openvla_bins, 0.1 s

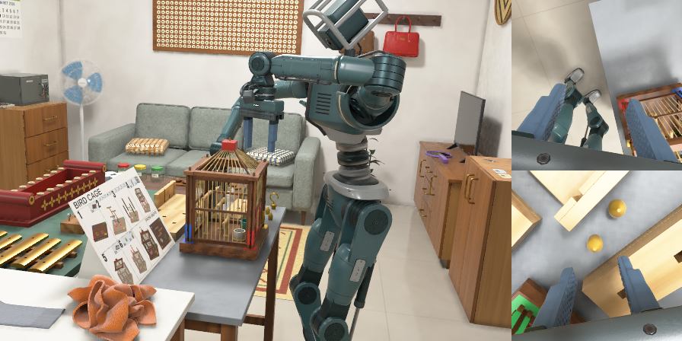R -149 124 2028, -4 97 24, 65 -16 74, 44. L 10 -65 1339, -5 97 24, -80 -18 57, 64. Base. Camera 689, 5 -97 -24

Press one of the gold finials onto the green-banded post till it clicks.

128 128 128 128 128 128 103 128 128 128 128 128 128 148 128 128 128
